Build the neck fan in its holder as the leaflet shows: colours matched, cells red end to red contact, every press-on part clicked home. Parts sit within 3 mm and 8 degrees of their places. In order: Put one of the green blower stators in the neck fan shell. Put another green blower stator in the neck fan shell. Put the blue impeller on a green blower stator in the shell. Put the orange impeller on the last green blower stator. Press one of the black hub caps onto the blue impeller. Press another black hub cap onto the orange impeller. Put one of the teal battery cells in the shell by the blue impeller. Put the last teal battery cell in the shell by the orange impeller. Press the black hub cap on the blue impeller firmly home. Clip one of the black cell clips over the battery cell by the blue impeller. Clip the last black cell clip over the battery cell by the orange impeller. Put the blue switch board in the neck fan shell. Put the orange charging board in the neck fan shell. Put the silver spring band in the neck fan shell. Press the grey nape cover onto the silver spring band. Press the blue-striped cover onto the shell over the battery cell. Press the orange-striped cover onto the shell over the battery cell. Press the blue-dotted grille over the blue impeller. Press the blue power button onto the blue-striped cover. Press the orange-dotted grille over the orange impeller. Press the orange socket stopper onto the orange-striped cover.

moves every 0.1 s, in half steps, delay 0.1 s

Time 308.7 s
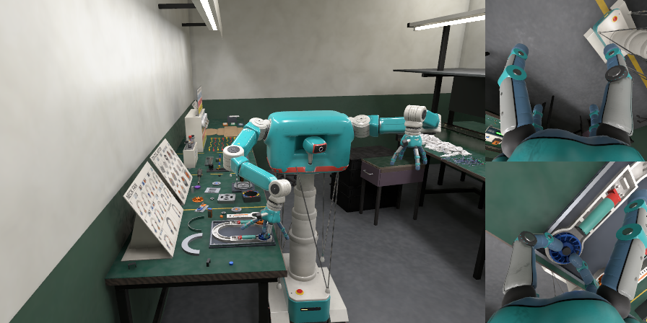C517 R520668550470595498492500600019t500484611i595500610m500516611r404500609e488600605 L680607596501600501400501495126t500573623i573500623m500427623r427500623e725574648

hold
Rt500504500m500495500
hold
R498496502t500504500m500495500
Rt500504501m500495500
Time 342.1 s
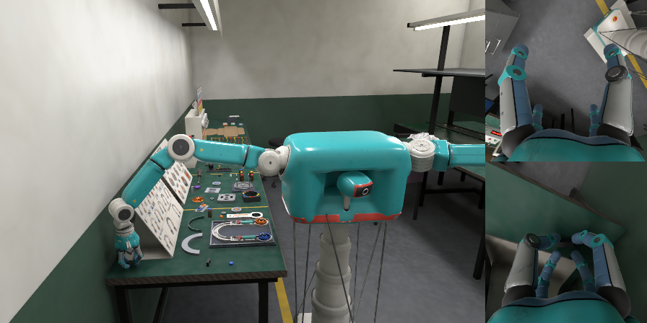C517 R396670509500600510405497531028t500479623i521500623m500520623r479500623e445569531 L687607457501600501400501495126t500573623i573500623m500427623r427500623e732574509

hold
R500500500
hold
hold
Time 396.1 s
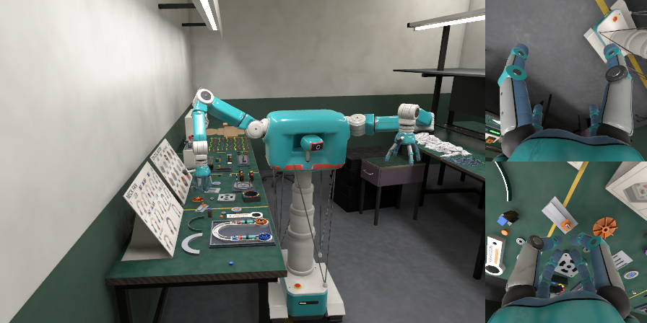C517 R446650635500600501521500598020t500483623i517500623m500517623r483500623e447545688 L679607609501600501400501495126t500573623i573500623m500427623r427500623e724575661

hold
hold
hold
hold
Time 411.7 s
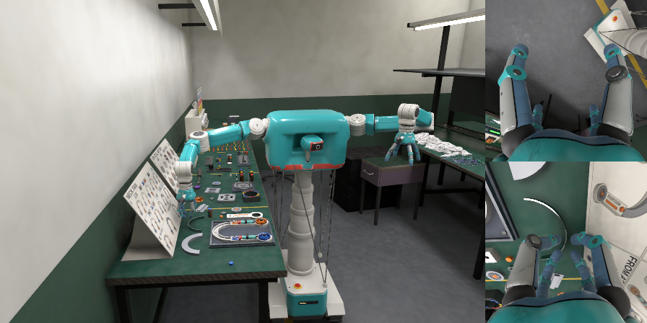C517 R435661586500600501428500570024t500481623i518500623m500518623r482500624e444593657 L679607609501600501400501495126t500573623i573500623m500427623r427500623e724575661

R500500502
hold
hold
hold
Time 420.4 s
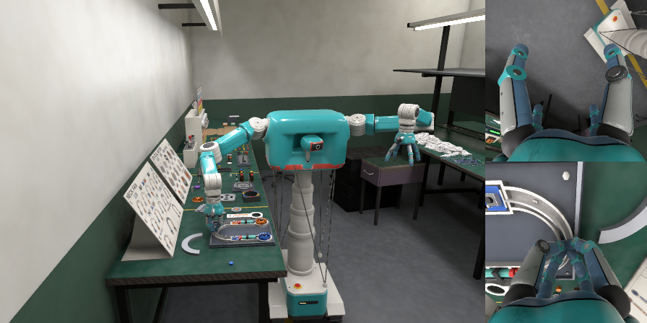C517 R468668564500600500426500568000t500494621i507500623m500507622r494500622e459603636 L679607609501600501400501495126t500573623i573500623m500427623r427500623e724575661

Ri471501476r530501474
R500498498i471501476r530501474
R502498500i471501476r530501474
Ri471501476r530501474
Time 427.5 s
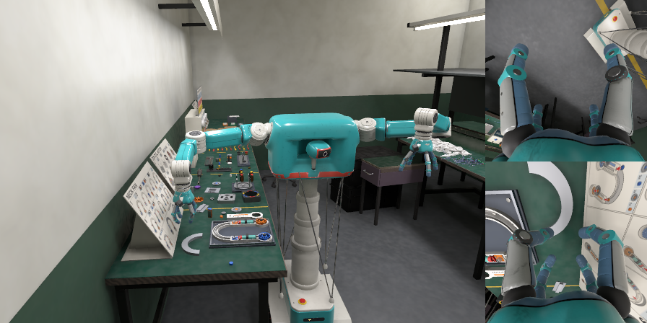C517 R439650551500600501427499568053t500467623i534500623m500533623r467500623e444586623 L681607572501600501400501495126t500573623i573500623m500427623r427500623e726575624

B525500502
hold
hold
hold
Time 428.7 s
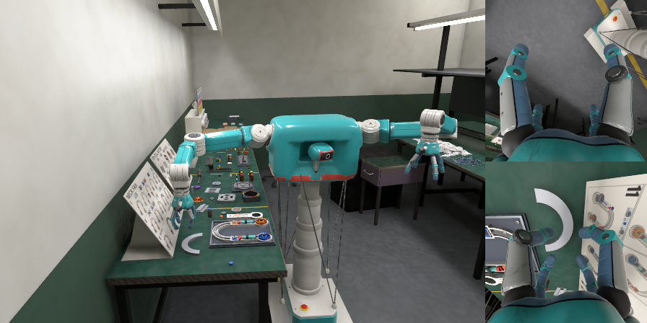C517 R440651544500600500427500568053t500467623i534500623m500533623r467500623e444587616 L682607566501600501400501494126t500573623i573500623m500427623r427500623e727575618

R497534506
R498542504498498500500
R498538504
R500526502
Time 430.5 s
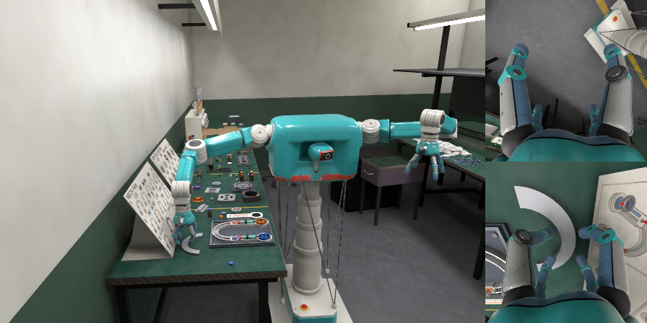C517 R439671545500600500426500567053t500467623i534500623m500533623r467500623e445596615 L682607566501600501400501494126t500573623i573500623m500427623r427500623e727575618

R500520502
R500512502
R500506502
hold
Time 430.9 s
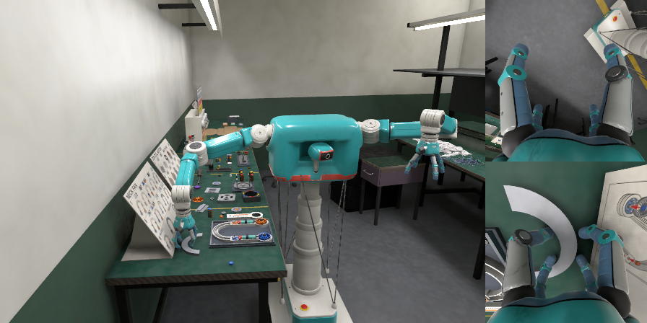C517 R439673545500600500426500567053t500467623i534500623m500533623r467500623e446597614 L682607566501600501400501494126t500573623i573500623m500427623r427500623e727575618

hold
R500500502t500505500i495500500m500496500r504500500
R500498502
Rt500505500i495500500r504500500
Rt500505500i495500500m500496500r504500500
Rt500505500i495500500m500496500r504500500
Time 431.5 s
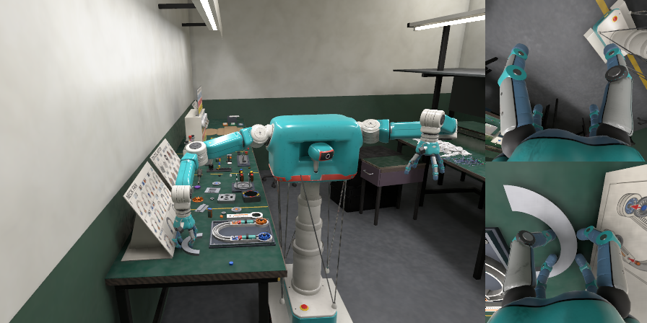C517 R439673545500600500426500567043t500473623i529500623m500529623r470500623e446597614 L682607566501600501400501494126t500573623i573500623m500427623r427500623e727575618

Rt500505500i495500500r504500500
Rt500505500i495500500m500496500r504500500
Rt500505500i500500499m500496500r504500500
R500498502t500506499i500500499m500501500r504500500
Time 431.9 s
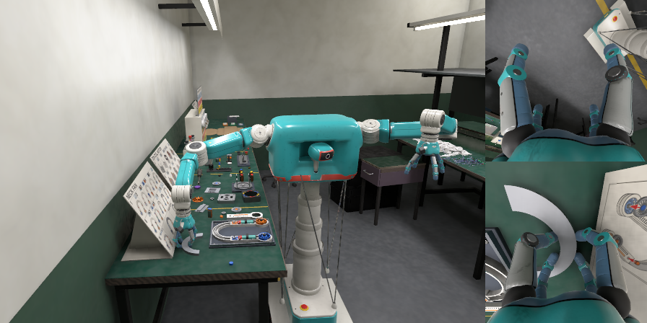C517 R439673545500600500426500567037t500476624i527500624m500527623r474500623e446597614 L682607566501600501400501494126t500573623i573500623m500427623r427500623e727575618

Rt500507499r505500500
Rr505500500
Rt500506500i500500501r505500500
Rt500501499i499500500r506500500
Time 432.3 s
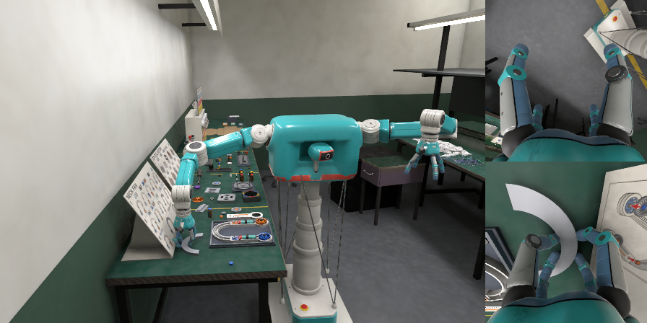C517 R439673545500600500426500567035t500481624i528500623m500529623r477500623e446597614 L682607566501600501400501494126t500573623i573500623m500427623r427500623e727575618

Ri499500500r506500500
Rr506500499
Rr507500499
Rr507500499
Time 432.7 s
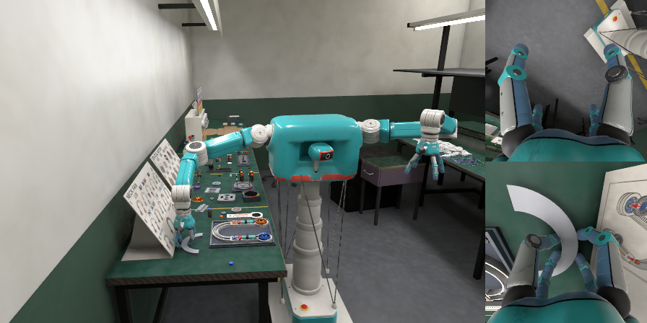C517 R439673545500600500426500567036t500480623i529500624m500529623r481500624e446597614 L682607566501600501400501494126t500573623i573500623m500427623r427500623e727575618

R500498500r507500499
R500492500500502500500m500499500r508500499
R500480500r508500499
R500448500500500500500t500503499i494500499m500495499r507500497
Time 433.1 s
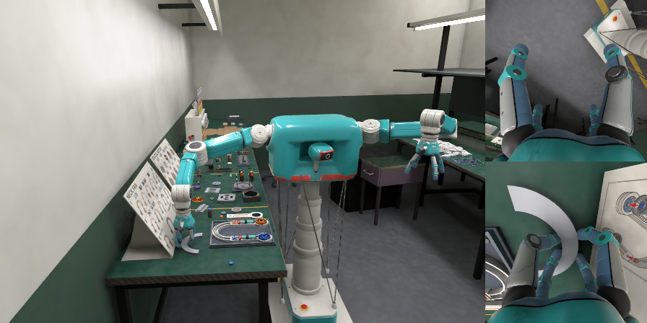C517 R439670545500600500427500568036t500481623i530500624m500530624r483500625e446596615 L682607566501600501400501494126t500573623i573500623m500427623r427500623e727575618

R502418502t500506497i489500496m500490496r512500493
R515406511t500507497i487500496m500488496r513500492
R530414523500498500500
R553446539r512500494
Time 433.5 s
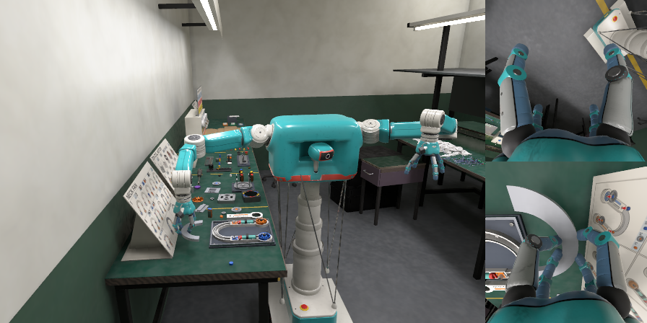C517 R442653547500600500426500567032t500483622i529500623m500529623r484500624e443586619 L682607566501600501400501494126t500573623i573500623m500427623r427500623e727575618

R571476551502498500500
R583492558502496500500
R583498558
R579506556500498498500
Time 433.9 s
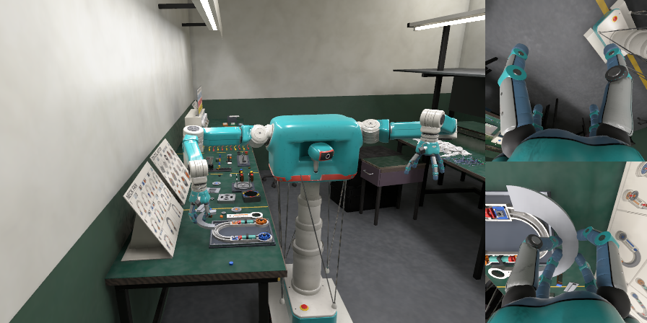C517 R459650558499600500425499566032t500483622i529500623m500529623r484500624e441578626 L682607566501600501400501494126t500573623i573500623m500427623r427500623e727575618

R570516549500498498500
R543534532
R519546516
R506542505
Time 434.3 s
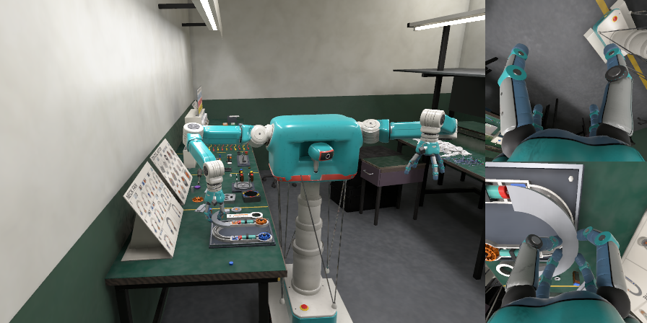C517 R470658565500600500424500565032t500483622i529500623m500529623r484500624e441579627 L682607566501600501400501494126t500573623i573500623m500427623r427500623e727575618

R500530500
R500518500
R500510500
R500504502
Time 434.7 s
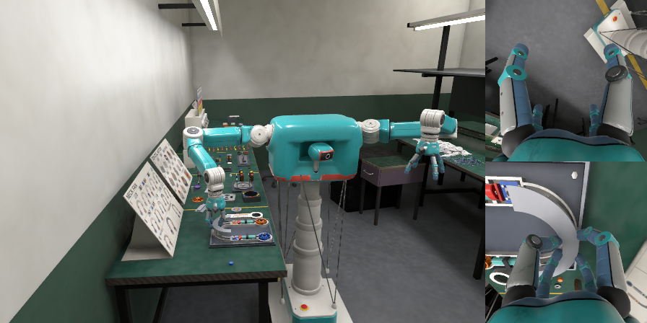C517 R470662565500600500424500565032t500483622i529500623m500529623r484500624e441583627 L682607566501600501400501494126t500573623i573500623m500427623r427500623e727575618

R500502502
hold
hold
hold
R498498498
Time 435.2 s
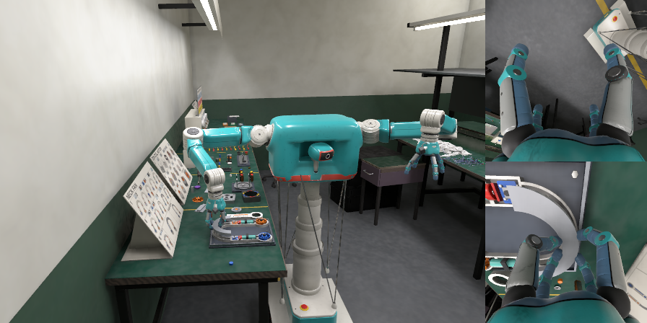C517 R470663565500600500424500565032t500483622i529500623m500529623r484500624e441583627 L682607566501600501400501494126t500573623i573500623m500427623r427500623e727575618

R497498494498502500500
hold
R498498500
R500504502
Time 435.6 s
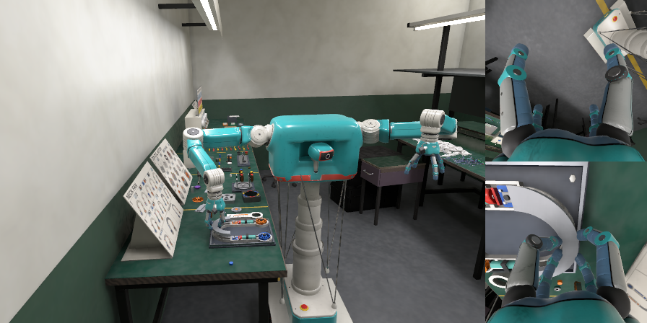C517 R469663564500600499425501566032t500483622i529500623m500529623r484500624e441583626 L682607566501600501400501494126t500573623i573500623m500427623r427500623e727575618

R500510502
R500514500
R500512500
R500508500
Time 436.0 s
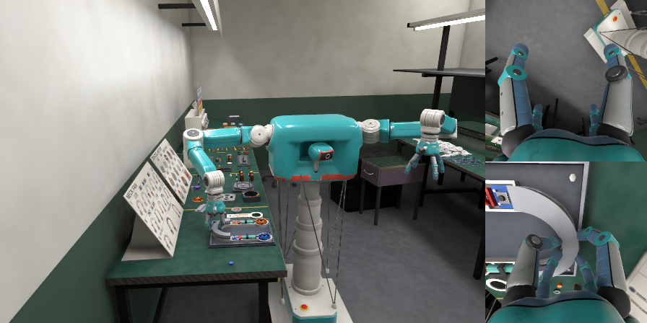C517 R469666564500600499425500566032t500483622i529500623m500529623r484500624e441585626 L682607566501600501400501494126t500573623i573500623m500427623r427500623e727575618

R500504502
R500502502
R500502502
hold
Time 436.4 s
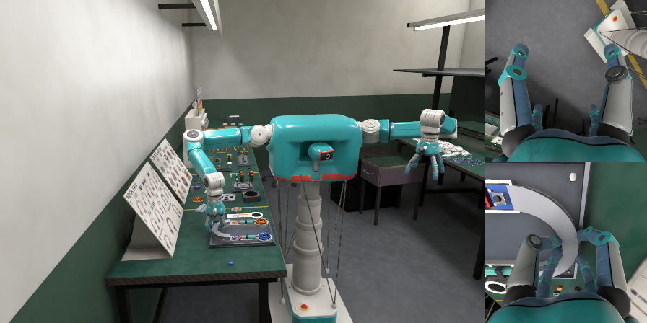C517 R469667564500600499425500566032t500483622i529500623m500529623r484500624e441586626 L682607566501600501400501494126t500573623i573500623m500427623r427500623e727575618

hold
R500498500t500502499i490500497m500491498r509500496
Rt500494500i497500498m500497499r498500498
Rt500485501i504500500m500504500r485500500
Rt500483501i506500500m500506500r482500500
Rt500485501i507500500m500507500r481500500
Rt500494500m500504500r490500499
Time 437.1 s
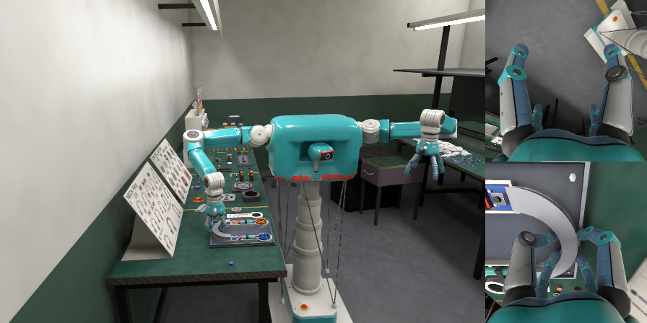C517 R469667564500600499425500566051t500468623i532500623m500532623r471500623e441586626 L682607566501600501400501494126t500573623i573500623m500427623r427500623e727575618

Ri502500500r496500500
hold
R500494502
R500490502r501500500
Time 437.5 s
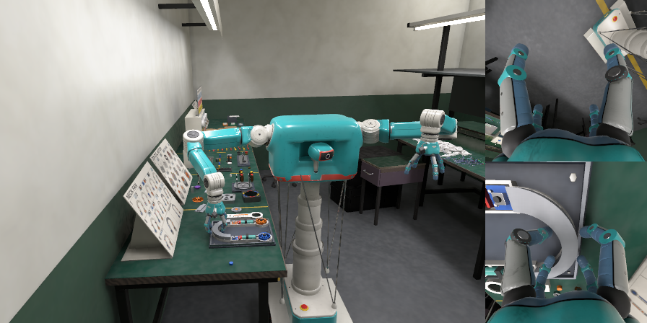C517 R469667564500600499425500566057t500465623i535500623m500535623r464500623e441586626 L682607566501600501400501494126t500573623i573500623m500427623r427500623e727575618

R500480502
R500472502500496500500
R500474502500476500500
R500480500500456500500
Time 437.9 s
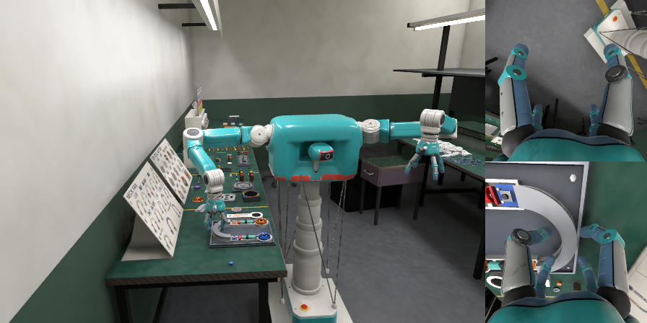C517 R469663564500600499420500560057t500465623i535500623m500535623r465500623e441583627 L682607566501600501400501494126t500573623i573500623m500427623r427500623e727575618

R500482500500446500500
R500482502500444500500
R500484504500444500500
R498484502500446500500
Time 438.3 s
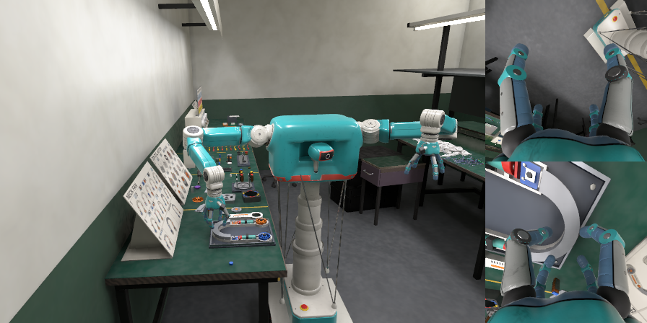C517 R469659564500600499402500518057t500465623i535500623m500535623r465500623e441581627 L682607566501600501400501494126t500573623i573500623m500427623r427500623e727575618

R498486500500456500500
R500488500500468500500
R500492502500478500500
R500494502500488500500
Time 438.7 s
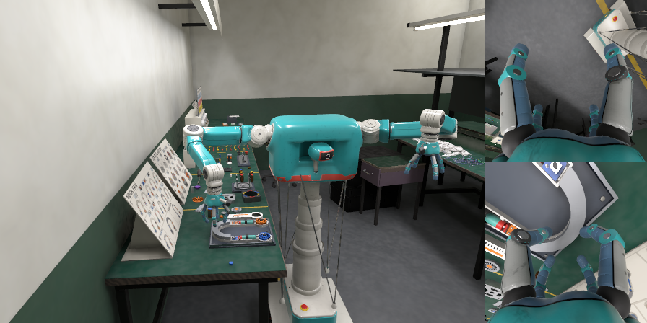C517 R469657564500600499400500497057t500465623i535500623m500535623r465500623e441580627 L682607566501600501400501494126t500573623i573500623m500427623r427500623e727575618

R500496502500494500500
hold
hold
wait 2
R500504502t500504500i495500500m500495500r505500500
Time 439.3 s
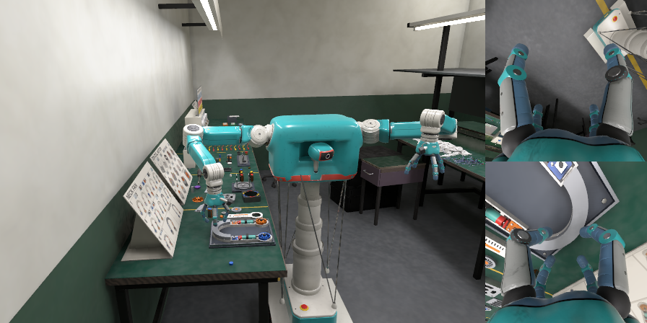C517 R469657564500600499400500495057t500465623i535500623m500535623r465500623e441579627 L682607566501600501400501494126t500573623i573500623m500427623r427500623e727575618

R500510502
R500512502t500504500i495500500r505500500
R500512500t500504500i496500500m500496500r504500500
R500512500i494500499m500494499r506500499
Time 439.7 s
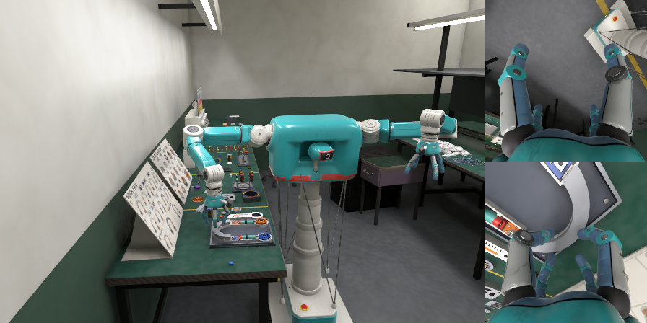C517 R469660564500600500400500495047t500470623i530500623m500530623r470500623e441581627 L682607566501600501400501494126t500573623i573500623m500427623r427500623e727575618

R500512502i498500500m500498500r502500500
R500512502t500504499i493500498m500493498r507500498
R500512502t500511497i486500495m500486495r515500495
R500510500t500500501i501500501m500501501r498500501
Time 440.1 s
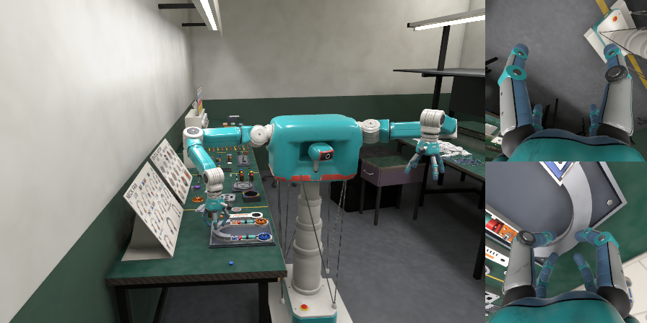C517 R469663564500600500400500495034t500475622i522500621m500523621r478500621e441583627 L682607566501600501400501494126t500573623i573500623m500427623r427500623e727575618

R500508500i506500502r494500502
R500506500t500494502
R500504502
Rr496500501
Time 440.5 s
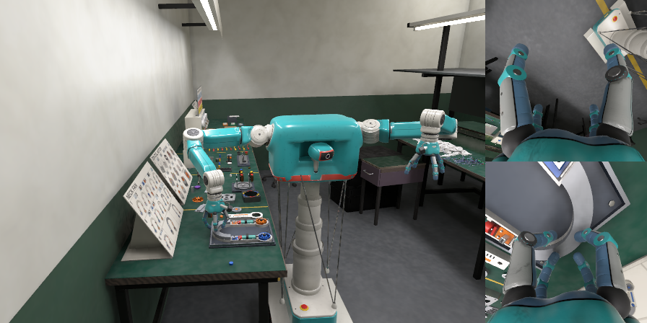C517 R469665564500600499400500495042t500472623i526500622m500527623r475500622e441584626 L682607566501600501400501494126t500573623i573500623m500427623r427500623e727575618

Ri503500501r495500501
Ri504500501
R500502502r494500502
Rr494500502
R500508502i505500502r493500502
R500516502i505500502
R500522502r492500503
R500526504i506500503
R500528504i507500503
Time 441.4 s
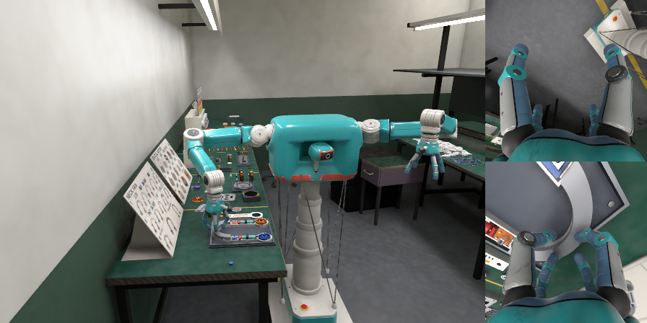C517 R469665564500600499400500495042t500472623i526500622m500527623r473500621e441585626 L682607567500600501400501494126t500573623i573500623m500427623r427500623e727575618

R500530504r492500504
Ri508500503
Ri509500503r492500504
hold
Ri510500504r491500505
R499522506
R499514506i511500504
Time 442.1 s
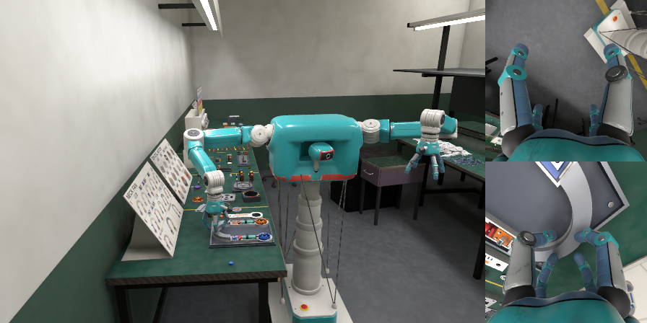C517 R469665564500600499400500495042t500472623i526500622m500527623r474500622e441585626 L682607567500600501400500494126t500573623i573500623m500427623r427500623e727575618

R500508504i511500504r489500505
R500504504i511500504
R500504504i511500503r488500504
Rr488500503
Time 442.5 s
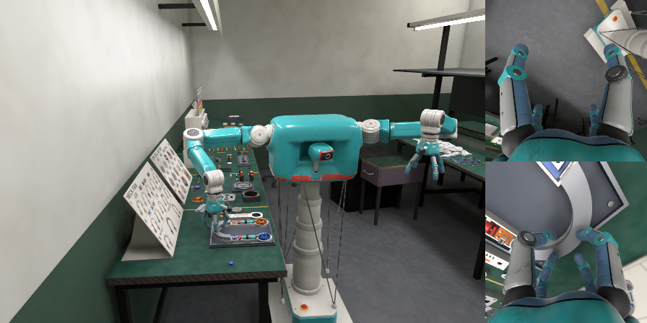C517 R469664564500600499400500495042t500472623i530500625m500527623r473500624e441584626 L682607566501600501400501494126t500573623i573500623m500427623r427500623e727575618

hold
Ri506500501
R500506504t500497500i508500501m500503500r486500502
R500500504t500490500i517500499m500511500r477500500
R502486504i517500498r475500499
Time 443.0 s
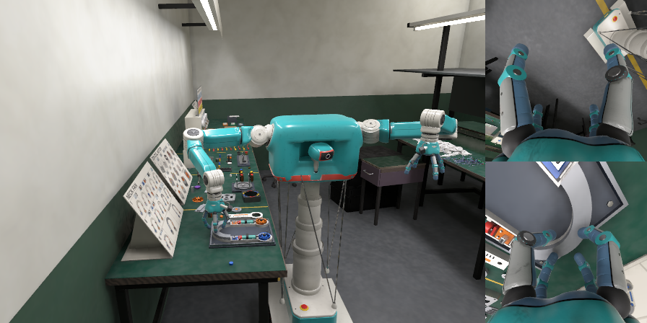C517 R469664564500600499400500495049t500468624i537500625m500531623r466500625e441584626 L682607566501600501400501494126t500573623i573500623m500427623r427500623e727575618

R502448504i511500498r479500498
R500408502i498500499r499500499
R500390502i493500500r509500499
R502390502502498500500i492500500r512500500
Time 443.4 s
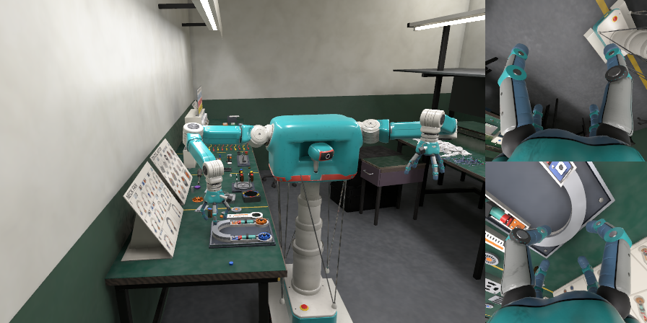C517 R469648564500600499400500495063t500462623i543500623m500538623r453500624e441574629 L682607566501600501400501494126t500573623i573500623m500427623r427500623e727575618

R500388502
R500390502500500500500r504500500
R500390504
R497396508500502500500
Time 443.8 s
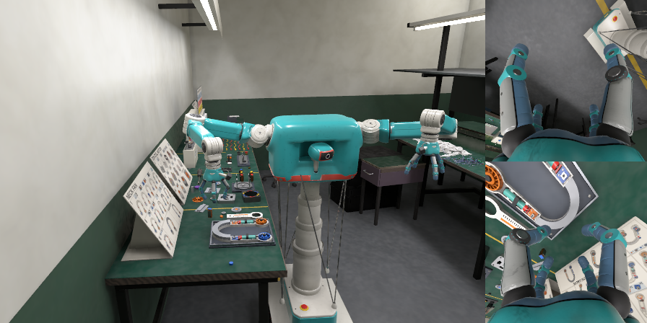C517 R469624564500600499400500494063t500462623i539500623m500538623r461500624e442564632 L682607566501600501400501494126t500573623i573500623m500427623r427500623e727575618

R485422527500512500500
R473454550502526500500
R463480569502534500500e533410579
R459494576500538500500
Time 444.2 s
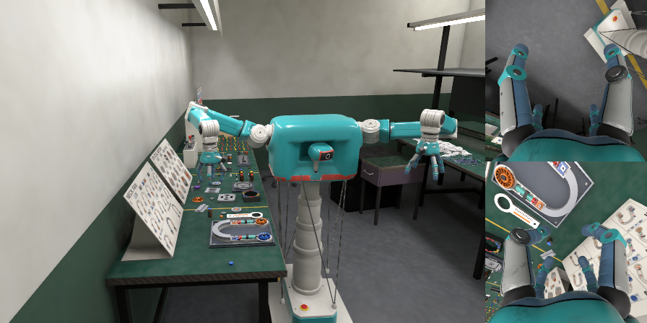C517 R464613573500600500400500510063t500462623i539500623m500538623r461500624e447549644 L682607566501600501400501494126t500573623i573500623m500427623r427500623e727575618

R457498576500538500500
R455498576500538498500
R451498574500538498500
R449498571500538500500
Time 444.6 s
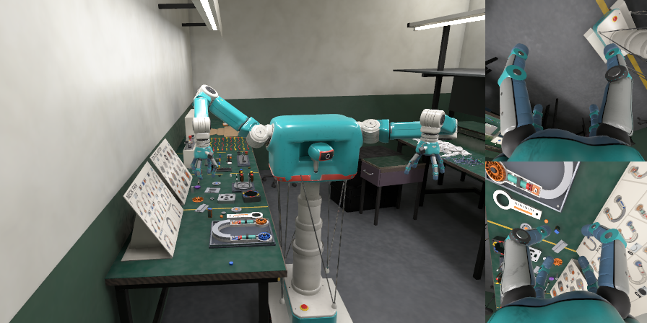C517 R452613592500600500409500541063t500462623i539500623m500538623r461500624e457535659 L682607566501600501400501494126t500573623i573500623m500427623r427500623e727575618

R455498574500538500500e529486559
R461498575500538500500e518506566
R472498566502530500500e515510556
R479498550502522500500e506518545
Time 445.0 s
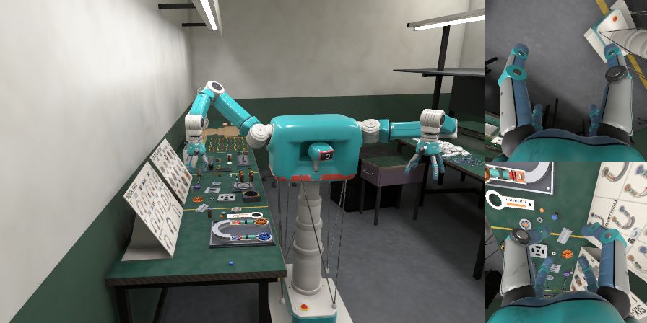C517 R445613605500600500420500561063t500462623i539500623m500538623r461500624e463534672 L682607567501600501400501494126t500573623i573500623m500427623r427500623e727575618

R489500529500512500500e497524534
R495500514500506500500e492522519
Re493512507
R500498502
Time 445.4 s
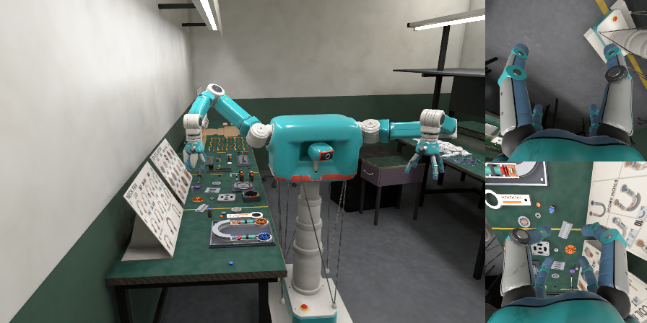C517 R444613609500600500424500566063t500462623i539500623m500538623r461500624e462539677 L682607566501600501400501494126t500573623i573500623m500427623r427500623e727575618

hold
hold
hold
B497500500
B491500500
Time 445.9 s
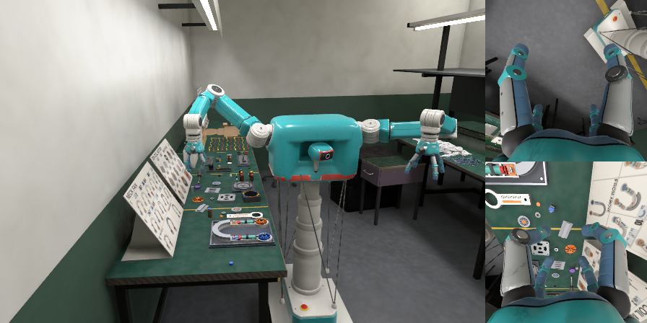C517 R444613610500600500424500565063t500462623i539500623m500538623r461500624e462539678 L682607567501600501400501494126t500573623i573500623m500427623r427500623e727575619

B485500500
B480500500
B473500500
B467500500
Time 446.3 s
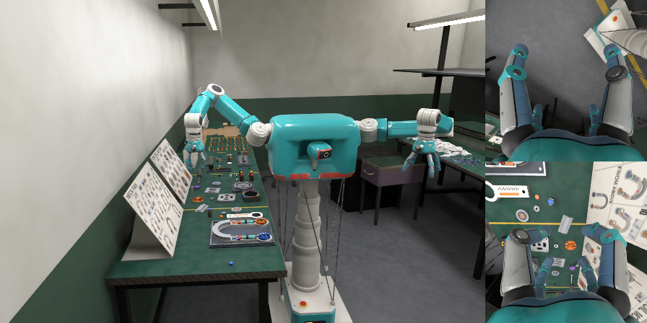C517 R443613618500600500424500565063t500462623i539500623m500538623r461500624e461539686 L681607575501600501400501494126t500573623i573500623m500427623r427500623e726575627

B461500500
B456500500
B451500500
B446500500
